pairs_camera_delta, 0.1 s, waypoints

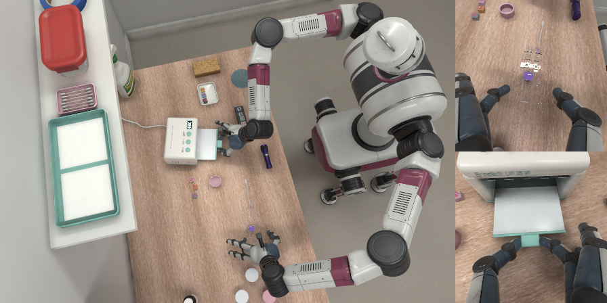R -24 -31 1431, -57 19 80, 4 -96 26, 27, tips 0 -24 145, 23 83 143, 0 20 146, -23 83 143. L 104 303 1280, -16 -31 94, 96 -26 8, 72, tips 0 46 145, 23 -100 132, 0 -44 147, -23 -102 129. Camera 1360, -2 -33 -94

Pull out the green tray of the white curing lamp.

R: position x=+15 y=+0 z=-1 rotation rx=+0.1 ry=+0.0 rz=-0.5 grip=-14 thumb thumb_x=+0 thumb_y=+11 thumb_z=-3 index index_x=+0 index_y=-5 index_z=+2 middle middle_x=+0 middle_y=-15 middle_z=-5 ring ring_x=+0 ring_y=-5 ring_z=+2 | L: position x=-1 y=+0 z=+2 rotation rx=-0.7 ry=+0.7 rz=+0.3 grip=-1 thumb thumb_x=+0 thumb_y=-1 thumb_z=+0 index index_x=+0 index_y=-4 index_z=-4 middle middle_x=+0 middle_y=+0 middle_z=+0 ring ring_x=+0 ring_y=+0 ring_z=+0
